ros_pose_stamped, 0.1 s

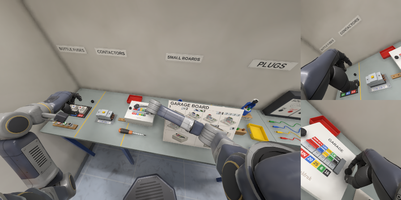R 561 -92 97, 3 -2 -100, 98 -20 3, 9, tips 15 30 124, 16 65 125, 6 44 63, -10 41 56, -22 41 51. L 467 284 346, 38 -6 -92, -91 14 -39, 32, tips 15 -15 124, 15 -78 126, 7 -44 74, -10 -40 66, -22 -39 59. Base. Camera 112 -11 725, 66 -10 -74, -15 -99 0
right_pose: {position: {x: 0.5605, y: -0.0921, z: 0.0969}, orientation: {x: 0.776, y: 0.631, z: 0.006, w: 0.016}}
right_gripper: {position: 0.0092}
right_thumb: {thumb_x: 0.0152, thumb_y: 0.0302, thumb_z: 0.1242}
right_index: {index_x: 0.0165, index_y: 0.0649, index_z: 0.1251}
right_middle: {middle_x: 0.0062, middle_y: 0.0441, middle_z: 0.0629}
right_ring: {ring_x: -0.0100, ring_y: 0.0412, ring_z: 0.0564}
right_little: {little_x: -0.0222, little_y: 0.0409, little_z: 0.0512}
left_pose: {position: {x: 0.4674, y: 0.2837, z: 0.3464}, orientation: {x: -0.639, y: 0.743, z: -0.149, w: 0.128}}
left_gripper: {position: 0.0316}
left_thumb: {thumb_x: 0.0154, thumb_y: -0.0145, thumb_z: 0.1245}
left_index: {index_x: 0.0151, index_y: -0.0783, index_z: 0.1257}
left_middle: {middle_x: 0.0066, middle_y: -0.0439, middle_z: 0.0744}
left_ring: {ring_x: -0.0098, ring_y: -0.0404, ring_z: 0.0660}
left_little: {little_x: -0.0216, little_y: -0.0394, little_z: 0.0593}
base: {forward: 0.0000, left: 0.0000, turn_left: 0.000}

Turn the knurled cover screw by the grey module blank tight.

right_pose: {position: {x: 0.5607, y: -0.0915, z: 0.0973}, orientation: {x: 0.676, y: 0.737, z: 0.011, w: 0.012}}
right_gripper: {position: 0.0070}
right_thumb: {thumb_x: 0.0149, thumb_y: 0.0314, thumb_z: 0.1240}
right_index: {index_x: 0.0175, index_y: 0.0614, index_z: 0.1241}
right_middle: {middle_x: 0.0066, middle_y: 0.0443, middle_z: 0.0630}
right_ring: {ring_x: -0.0101, ring_y: 0.0412, ring_z: 0.0563}
right_little: {little_x: -0.0219, little_y: 0.0408, little_z: 0.0512}
left_pose: {position: {x: 0.4672, y: 0.2837, z: 0.3464}, orientation: {x: -0.640, y: 0.743, z: -0.149, w: 0.129}}
left_gripper: {position: 0.0312}
left_thumb: {thumb_x: 0.0153, thumb_y: -0.0147, thumb_z: 0.1245}
left_index: {index_x: 0.0150, index_y: -0.0785, index_z: 0.1257}
left_middle: {middle_x: 0.0066, middle_y: -0.0439, middle_z: 0.0745}
left_ring: {ring_x: -0.0098, ring_y: -0.0404, ring_z: 0.0662}
left_little: {little_x: -0.0208, little_y: -0.0395, little_z: 0.0595}
base: {forward: -0.0001, left: -0.0001, turn_left: 0.000}
